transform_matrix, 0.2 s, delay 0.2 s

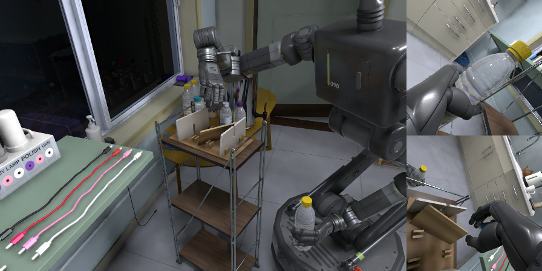R 480 -194 879, 25 -1 -97, 5 100 0, 22, tips 15 28 124, 23 65 125, 7 66 125, -10 41 66, -22 39 59. L 292 47 473, 74 -67 -1, -67 -74 -3, 27, tips 16 -21 124, 24 -75 128, 4 -51 115, -12 -51 117, -28 -91 108. Base. Camera 820 601 1278, -31 -80 -51, -92 39 -6
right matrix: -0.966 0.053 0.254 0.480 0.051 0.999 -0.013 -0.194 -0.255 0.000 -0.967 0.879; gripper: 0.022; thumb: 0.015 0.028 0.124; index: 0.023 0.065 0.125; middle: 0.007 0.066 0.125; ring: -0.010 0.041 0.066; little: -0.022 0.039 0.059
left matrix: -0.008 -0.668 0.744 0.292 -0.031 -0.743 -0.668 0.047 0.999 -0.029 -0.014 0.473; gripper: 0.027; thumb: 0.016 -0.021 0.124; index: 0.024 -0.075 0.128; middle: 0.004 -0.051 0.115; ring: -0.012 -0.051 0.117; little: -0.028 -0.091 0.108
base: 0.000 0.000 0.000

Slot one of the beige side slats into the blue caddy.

right matrix: -0.968 0.010 0.251 0.476 0.010 1.000 -0.002 -0.181 -0.251 0.001 -0.968 0.879; index: 0.023 0.066 0.125
left matrix: -0.004 -0.668 0.744 0.291 -0.035 -0.743 -0.668 0.047 0.999 -0.029 -0.020 0.474; gripper: 0.012; thumb: 0.017 -0.030 0.124; index: 0.024 -0.072 0.128; middle: 0.005 -0.049 0.113; ring: -0.012 -0.048 0.115; little: -0.027 -0.092 0.108
